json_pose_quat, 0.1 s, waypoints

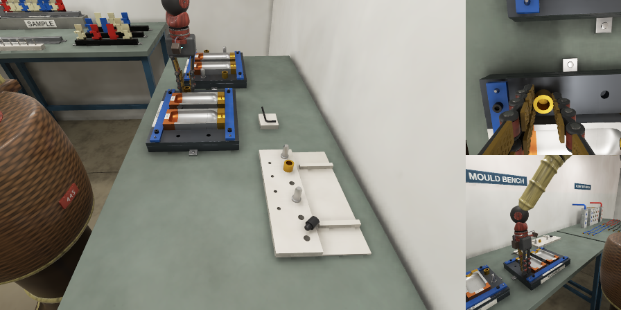R 383 490 64, 0 -1 -100, 99 12 -1, 23. Camera 629 -334 481, -7 74 -67, 100 9 -1
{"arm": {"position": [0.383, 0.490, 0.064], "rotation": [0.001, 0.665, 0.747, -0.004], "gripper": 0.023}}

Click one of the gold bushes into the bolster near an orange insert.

{"arm": {"position": [0.383, 0.490, 0.059], "rotation": [0.001, 0.664, 0.748, -0.005], "gripper": 0.000}}
